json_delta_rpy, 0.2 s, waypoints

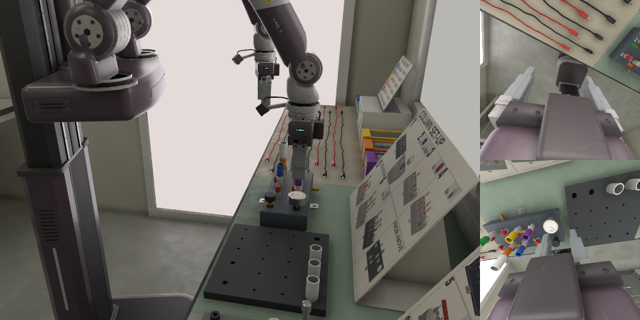R 472 -237 939, 1 1 -100, -28 -96 -1, 38. L 444 219 984, 0 0 -100, 0 -100 0, 94. Base. Camera 294 -1039 1297, 5 92 -38, 100 -6 -1

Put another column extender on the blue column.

{"right": {"position": {"x": 2.0, "y": -55.9, "z": -16.0}, "rotation": {"roll": -1.0, "pitch": -0.1, "yaw": 0.0}}, "left": {"position": {"x": 0.4, "y": 0.0, "z": -0.2}}}
